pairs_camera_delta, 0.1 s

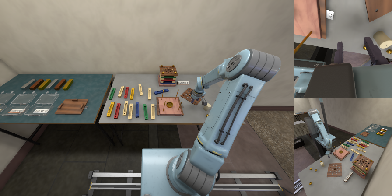R 365 29 782, -1 67 75, 89 -33 30, 48. Base. Camera 711, 0 -66 -75

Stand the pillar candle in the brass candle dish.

position x=+58 y=+6 z=+1 rotation rx=+0.1 ry=+0.5 rz=+0.6 | base forward=+0 left=+0 turn_left=+0.0
